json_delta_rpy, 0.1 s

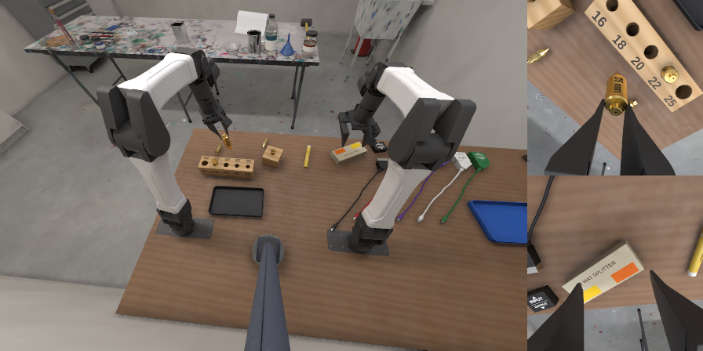R 395 -296 922, 3 -1 -100, -7 100 -1, 75. L 367 197 955, 4 -13 -99, -57 81 -13, 24. Camera -91 6 1431, 53 5 -85, 9 -100 0

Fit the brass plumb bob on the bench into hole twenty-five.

{"left": {"position": {"x": -12.3, "y": 17.2, "z": 1.9}, "rotation": {"roll": 2.5, "pitch": -2.5, "yaw": -0.1}, "grip": 0.26}}
